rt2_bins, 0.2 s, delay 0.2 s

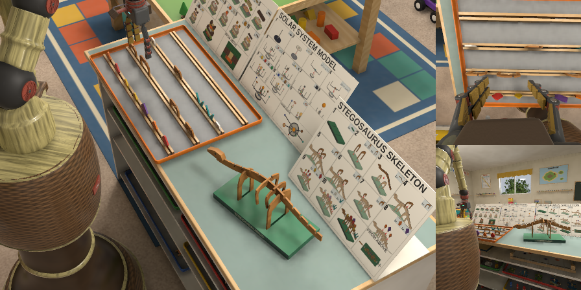R 208 552 127, 0 0 -100, 66 -75 0, 94. Camera 743 -1068 1466, -11 67 -74, 99 16 -1

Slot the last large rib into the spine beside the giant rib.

0 128 128 122 128 128 128 74
